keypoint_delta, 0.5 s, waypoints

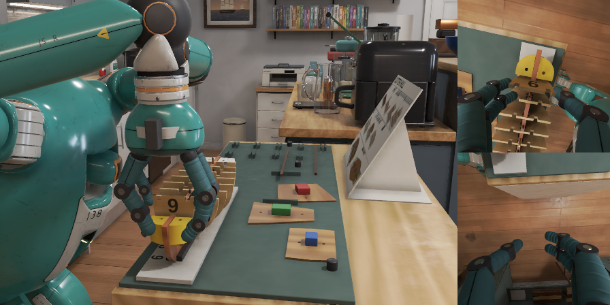R -71 218 557, 2 100 0, 99 -2 -16, 34, tips 0 -26 145, 12 25 146, -12 25 147. L -93 257 783, 2 100 0, -100 2 1, 60, tips 0 39 146, 12 -43 147, -12 -34 146. Base. Camera 384, 0 23 97, 100 0 0

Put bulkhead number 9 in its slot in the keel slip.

R500500499t500500500i500500500m500500499 L501523500517499500482500501t500494499i500509499m500502499 B500500500
